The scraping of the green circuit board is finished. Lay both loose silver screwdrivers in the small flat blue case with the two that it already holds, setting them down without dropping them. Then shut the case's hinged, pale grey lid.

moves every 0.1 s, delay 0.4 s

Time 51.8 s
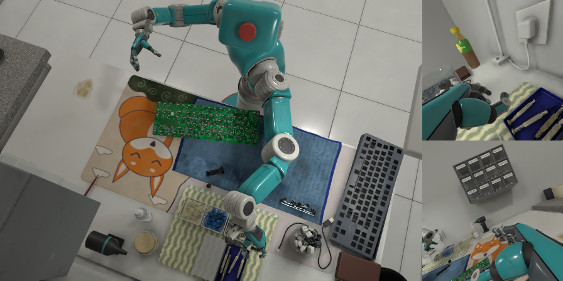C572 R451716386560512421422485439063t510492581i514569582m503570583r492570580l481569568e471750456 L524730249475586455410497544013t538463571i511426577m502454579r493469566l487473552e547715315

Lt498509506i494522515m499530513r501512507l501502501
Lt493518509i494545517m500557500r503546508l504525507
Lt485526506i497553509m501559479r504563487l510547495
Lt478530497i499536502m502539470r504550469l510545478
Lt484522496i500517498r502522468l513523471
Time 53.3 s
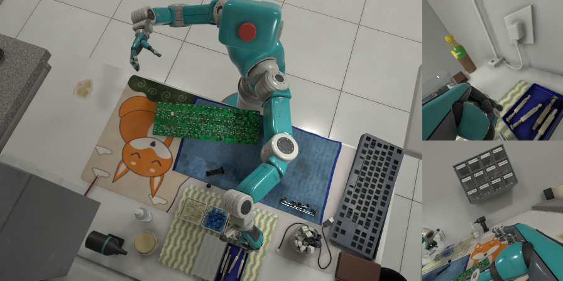C572 R451716386560512421422485439063t510492581i514569582m503570583r492570580l481569568e471750456 L521730250478590462418504557000t514471553i512468582m504471549r493474544l485474539e546715315

L488497506503516489500
L489497505503516490500
L489497505503516490500
L488497506503517489500
L488497506503516489500
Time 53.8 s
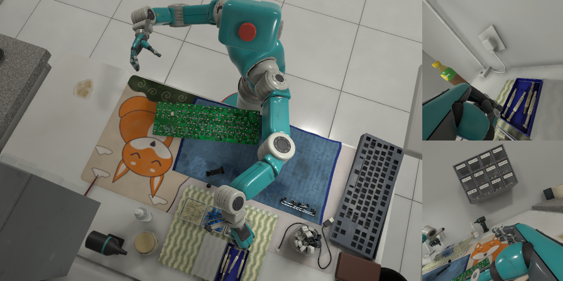C572 R451716386560512421422485439063t510492581i514569582m503570583r492570580l481569568e471750456 L515729253487595473440515579000t514471553i512468582m504471549r493474544l485474539e544714315

L488498506503516490500
L488498506503516490500
L487499506503516489500
L486500506503516489500
L486500507503516490500
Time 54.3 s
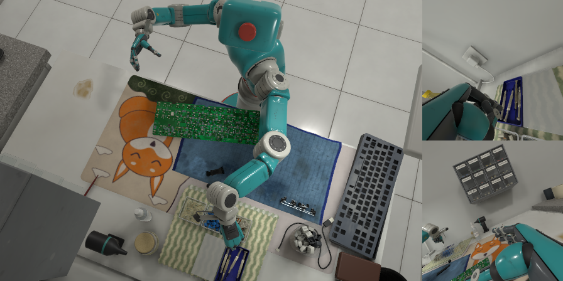C572 R451716386560512421422485439063t510492581i514569582m503570583r492570580l481569568e471750457 L509728254498598480466518592000t514471553i512468582m504471549r493474544l485474539e541713315

L486500507503516490500
L486500507503517489500
L486501507503516489500
L486501507503516490500
L486501507503516490500
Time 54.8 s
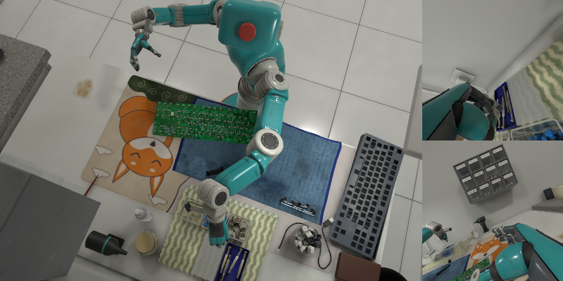C572 R451716386560512421422485439063t510492581i514569582m503570583r492570580l481569568e471750457 L502728257512598484498516599000t514471553i512468582m504471549r493474544l485474539e536711316

L486500508503516489500
L488500508502515490500
L493500506501510494500
hold
hold
